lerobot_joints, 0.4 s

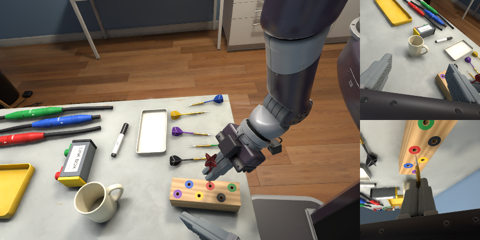R joints -30 42 46 110 4 -60 2, 382 -16 134, 61 28 -74, -42 91 1, 5. L joints 21 -13 83 93 -64 -51 -165, 447 171 295, 73 -47 -50, -56 -82 -4, 94. Torso joints 796. Camera 403 194 593, 10 -63 -77, -99 -6 -8
{"right_j1.pos": -30.2, "right_j2.pos": 42.1, "right_j3.pos": 45.8, "right_j4.pos": 110.2, "right_j5.pos": 3.9, "right_j6.pos": -60.1, "right_j7.pos": 2.3, "right_grip.pos": 6, "left_j1.pos": 21.2, "left_j2.pos": -12.6, "left_j3.pos": 82.7, "left_j4.pos": 92.6, "left_j5.pos": -64.5, "left_j6.pos": -51.2, "left_j7.pos": -164.9, "left_grip.pos": 100, "t1.pos": 795.9}

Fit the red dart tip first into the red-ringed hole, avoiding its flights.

{"right_j1.pos": -30.3, "right_j2.pos": 42.8, "right_j3.pos": 46.1, "right_j4.pos": 109.8, "right_j5.pos": 3.9, "right_j6.pos": -60.6, "right_j7.pos": 2.4, "right_grip.pos": 0, "left_j1.pos": 21.3, "left_j2.pos": -12.6, "left_j3.pos": 82.7, "left_j4.pos": 92.6, "left_j5.pos": -64.5, "left_j6.pos": -51.2, "left_j7.pos": -164.9, "left_grip.pos": 100, "t1.pos": 795.9}
